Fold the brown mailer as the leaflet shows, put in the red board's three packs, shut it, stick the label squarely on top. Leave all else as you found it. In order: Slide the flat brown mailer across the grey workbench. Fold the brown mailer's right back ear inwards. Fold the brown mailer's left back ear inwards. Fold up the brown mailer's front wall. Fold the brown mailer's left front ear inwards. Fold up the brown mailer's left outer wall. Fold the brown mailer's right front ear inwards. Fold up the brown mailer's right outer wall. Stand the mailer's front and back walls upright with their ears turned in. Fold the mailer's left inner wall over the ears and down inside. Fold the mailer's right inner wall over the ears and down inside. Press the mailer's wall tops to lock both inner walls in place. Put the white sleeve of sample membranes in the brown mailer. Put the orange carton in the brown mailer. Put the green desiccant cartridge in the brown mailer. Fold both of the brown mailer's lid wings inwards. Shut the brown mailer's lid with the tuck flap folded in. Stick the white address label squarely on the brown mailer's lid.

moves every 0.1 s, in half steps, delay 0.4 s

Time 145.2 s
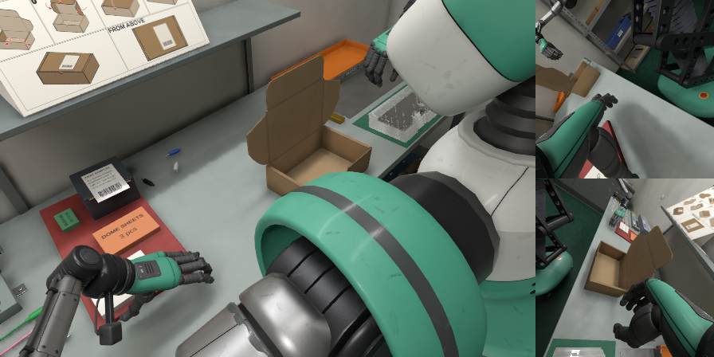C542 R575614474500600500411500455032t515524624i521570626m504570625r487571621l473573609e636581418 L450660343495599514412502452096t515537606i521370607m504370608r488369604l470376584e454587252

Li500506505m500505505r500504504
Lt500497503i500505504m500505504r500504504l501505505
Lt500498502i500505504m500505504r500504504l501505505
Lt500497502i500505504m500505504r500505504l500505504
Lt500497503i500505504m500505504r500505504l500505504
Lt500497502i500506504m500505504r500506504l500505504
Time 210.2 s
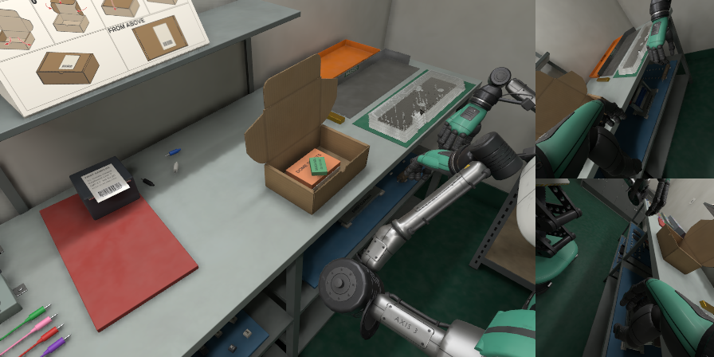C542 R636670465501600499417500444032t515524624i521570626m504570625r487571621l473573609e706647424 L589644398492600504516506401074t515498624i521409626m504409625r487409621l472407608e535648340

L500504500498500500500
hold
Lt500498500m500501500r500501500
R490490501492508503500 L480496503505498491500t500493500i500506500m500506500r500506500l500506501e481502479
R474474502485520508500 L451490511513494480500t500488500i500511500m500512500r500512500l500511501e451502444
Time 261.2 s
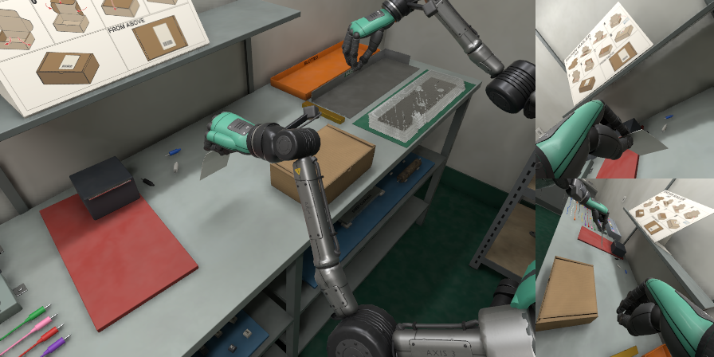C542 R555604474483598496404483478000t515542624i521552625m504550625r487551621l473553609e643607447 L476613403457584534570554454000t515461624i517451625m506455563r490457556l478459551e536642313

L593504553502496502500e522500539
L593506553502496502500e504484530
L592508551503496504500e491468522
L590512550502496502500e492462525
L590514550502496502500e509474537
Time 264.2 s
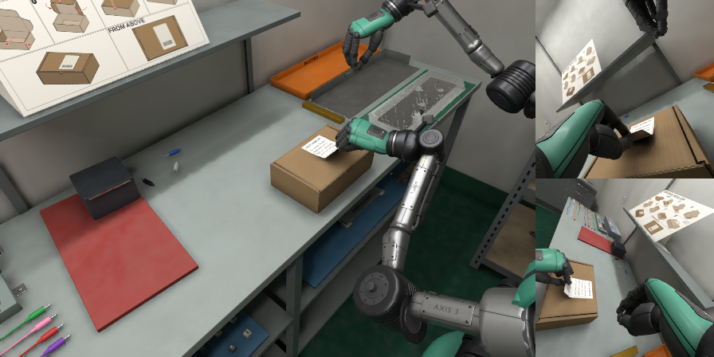C542 R555604474483598495404483478000t515542624i521552625m504550625r487551621l473553609e644607447 L543638434448577537569563465000t515461624i517451625m506455563r490457556l478459551e551646334

hold
hold
R476524473497500494500
R452550448497500490500
R440564436494498489500
R442564438494498487500
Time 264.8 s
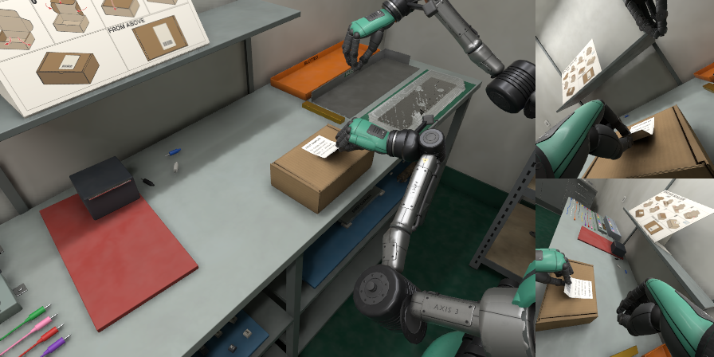C542 R555604474483598495404483478000t515542624i521552625m504550625r487551621l473553609e644607447 L543638434448577536569563465000t515461624i517451625m506455563r490457556l478459551e551646335

R444562437494500487500
R444562435494500489500
R442562438494500489500
R445562441496500488500
R459560455497500492500
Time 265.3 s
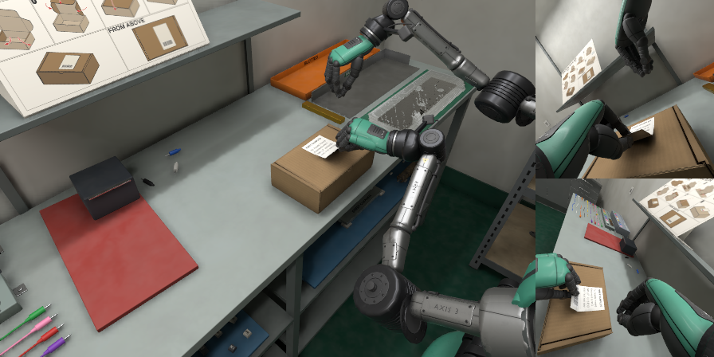C542 R543618460493599491403491478000t515542624i521552625m504550625r487551621l473553609e637612444 L543638434448577536569563465000t515461624i517451625m506455563r490457556l478459551e551646335

R476558471497500496500
R490550487
R497542496
R500530500
R500520500
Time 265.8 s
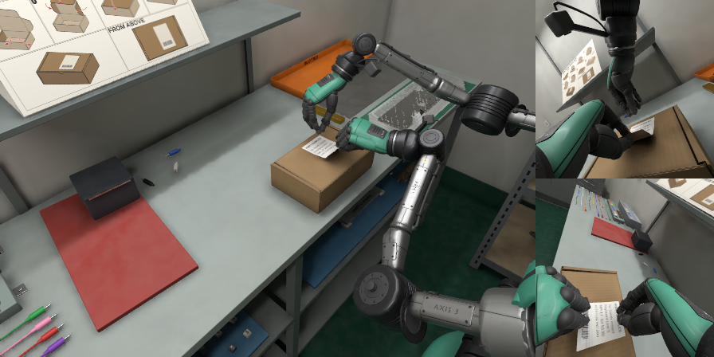C542 R530635446502599487402499478000t515542624i521552625m504550625r487551621l473553609e626616437 L543638434448577536569563465000t516461624i517451625m506455563r490457556l478459551e551646335

R500518500
R502520500500500498500
R502522502
Rt501510497i499494498m500500501
Rt502518493i499490496m500498500
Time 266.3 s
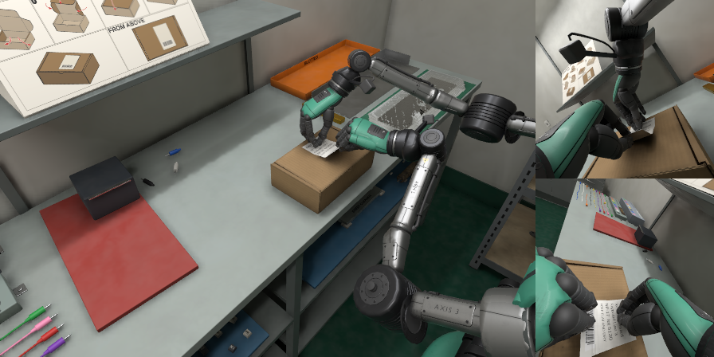C542 R529643445502599487402499478000t515542624i521552625m505548624r488551621l473553609e627621435 L543638434448577537569563465000t515461624i517451625m506455563r490457556l478459551e551646335

Rt503520491i499489495m500497499
Lt502490497i501504499
L498498502t501497499i500501500
Ri498489496 L496498503t500501500i500499500
Rt502517493 L495498505t500502500
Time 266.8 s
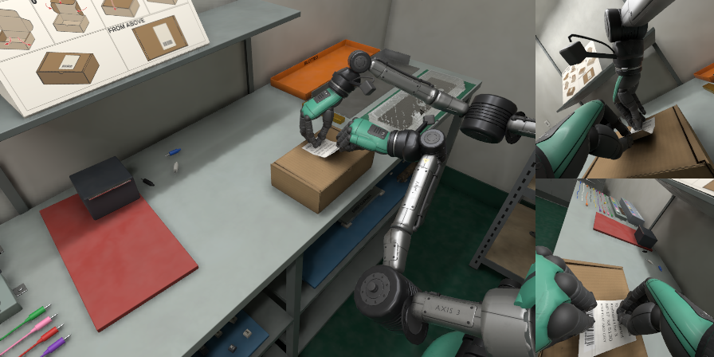C542 R529643444502599487402499478000t515544623i521551625m505548623r488550621l473553609e626621435 L543638434448577537569563465000t516461624i517451625m506455563r490457556l478459551e551646335

L495498505t500502500i499498501
L494496503t500502500i499496501
Rt503518492i499489495 Lt500505500i498491502m500500502r500501501l500501501
L502500498t500510500i499488501m500501506r500500503l500501504
Rt502515494i499491496m500498500 L509502493t500510500i499491500m500501506r500500504l500501503
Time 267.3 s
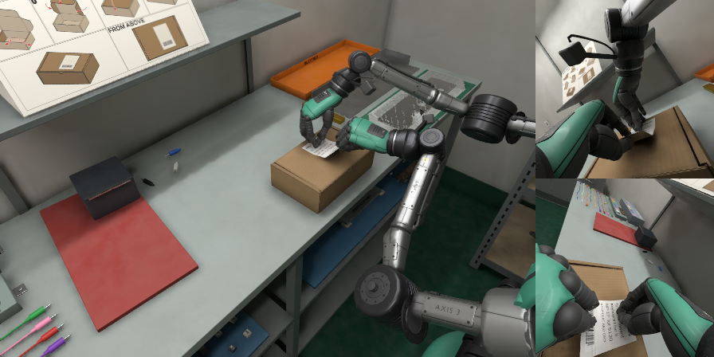C542 R529643444501599487402499478000t514544623i521551625m504548623r488550621l473553609e627621435 L543637434448577536569563465000t515464624i517451625m506455563r490457556l478459551e551646335

Rt501505497i500496498m500501501 L513502490t500508500m500500503r500501503l501501506
Rt502512495i499493497m500499500 L514502488t500501500i500499499m500502504r500503504l501501504
Rt503518492i499490496m500498500 L514502486t500496500m500501504r500502504l501501503
Ri499489496m500497500 L511500478t500494500r500501504
L502486459t500495500m500500502l500500501e483502478
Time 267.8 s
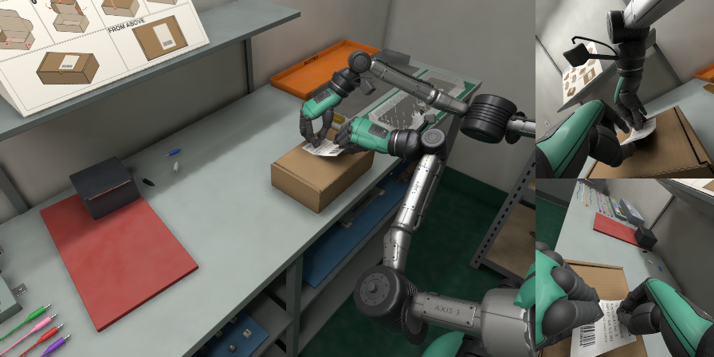C542 R529643444501599487402499478000t514544623i521551625m504547623r488550621l473553609e626621435 L544637433448577537569563465011t515474624i516439626m506456568r490458560l478460555e551646334

L487474441m500499502r500500502e471500466
Re505502503 L468470434e467498452
L452472432e465498442
L434478439e464494434
L419486445e465494428
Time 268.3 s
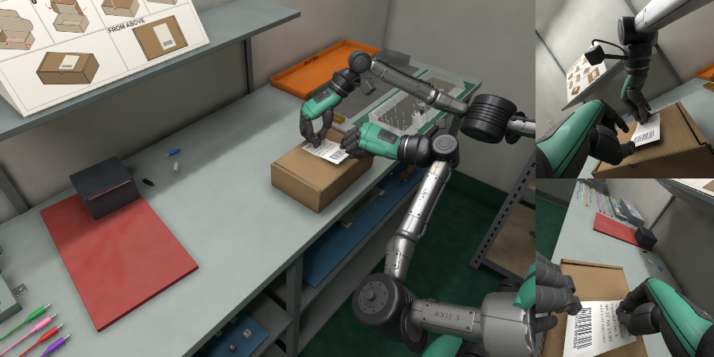C542 R529643444501599487402498478000t515545623i523550625m504547623r488550621l473553609e626621435 L546635425448577537569563465007t515469624i516438625m506457573r490460565l478461559e550648331

Rt502510496i498494497m500500501 L410488450e467490426
Rt500501500i499499500m500503502 L408490453e471486423
Rt500499500i499500500 L408490453e475484425
L415490456e482482430
Rt501509497i499496498m500500501 L445496472
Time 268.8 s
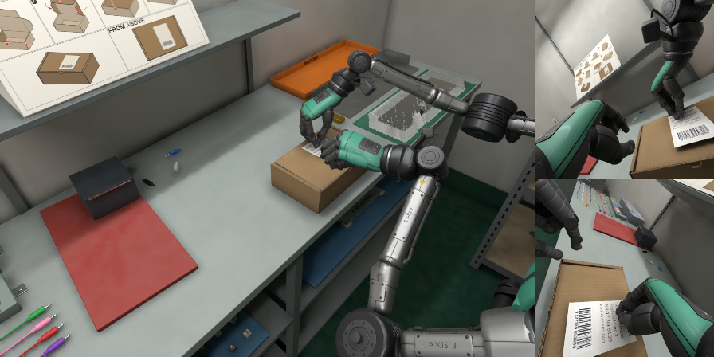C542 R529643444502599487402499478000t515544623i523550625m504547623r488549621l473553609e627621436 L530629408448577537569563465007t515469624i516438625m506456574r490460566l478461559e540647315

Rt502517493i499491496m500498500 L478498491
Rt502519492i498490496
hold
Ri498490495m500498499
Rt503517493i499489495
